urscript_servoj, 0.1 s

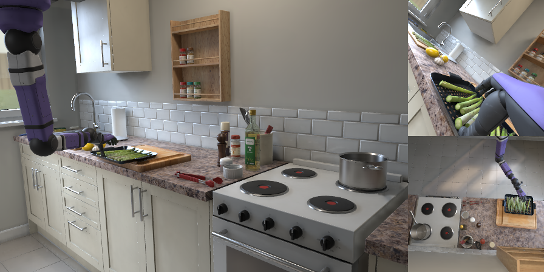R joints -34 2 90 1 -23 0, 481 339 988, 45 30 -84, 71 46 54, 81, tips 16 -1 122, 21 95 122, 4 95 123, -12 95 120, -28 94 102. Torso joints 529. Base. Camera -431 -1297 1345, 70 69 -16, 70 -71 -2
servoj([-0.5939, 0.0422, 1.5723, 0.0130, -0.4029, 0.0012])
rq_move(32)
set_thumb([0.016, -0.001, 0.122])
set_index([0.021, 0.095, 0.122])
set_middle([0.004, 0.095, 0.123])
set_ring([-0.012, 0.095, 0.120])
set_little([-0.028, 0.094, 0.102])
set_torso([0.529])
set_base([0.000, 0.000, 0.0000])

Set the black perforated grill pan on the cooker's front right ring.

servoj([-0.6001, 0.0348, 1.5746, 0.0194, -0.3973, 0.0026])
rq_move(17)
set_thumb([0.019, -0.007, 0.121])
set_index([0.021, 0.094, 0.122])
set_ring([-0.012, 0.096, 0.120])
set_little([-0.028, 0.095, 0.102])
